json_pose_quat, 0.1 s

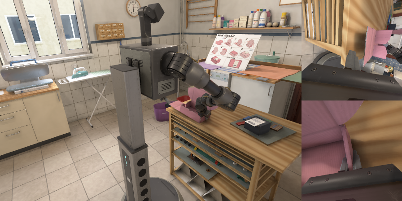R 535 -77 874, 54 15 -83, 6 -99 -14, 9. L 486 319 883, 23 -73 -65, -14 -68 72, 0. Base. Camera -544 -895 1609, 51 76 -40, 82 -57 -6
{"right": {"position": [0.535, -0.077, 0.874], "rotation": [0.076, -0.956, -0.010, -0.282], "gripper": 0.009}, "left": {"position": [0.486, 0.319, 0.883], "rotation": [0.398, 0.908, -0.017, 0.134], "gripper": 0.000}, "base": [0.000, 0.000, 0.000]}

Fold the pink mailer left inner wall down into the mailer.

{"right": {"position": [0.536, -0.077, 0.870], "rotation": [0.077, -0.955, -0.013, -0.285], "gripper": 0.000}, "left": {"rotation": [0.396, 0.908, -0.016, 0.133]}}
